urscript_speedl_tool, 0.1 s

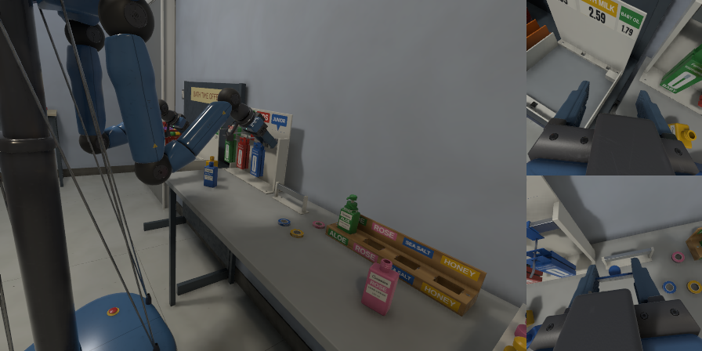R 35 159 986, 64 63 44, 56 1 -83, 51. L -369 221 1396, 43 57 70, 85 0 -53, 74. Base. Camera 421, 3 28 96, 100 -10 0

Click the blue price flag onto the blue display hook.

speedl(in_tool([0.066, -0.225, -0.022, -0.01, -0.02, -0.07]), a=5) # right
rq_move(143) # right
speedl(in_tool([0.000, 0.000, 0.000, 0.00, 0.00, 0.00]), a=5) # left
rq_move(55) # left
set_base([0.000, 0.000, 0.00])
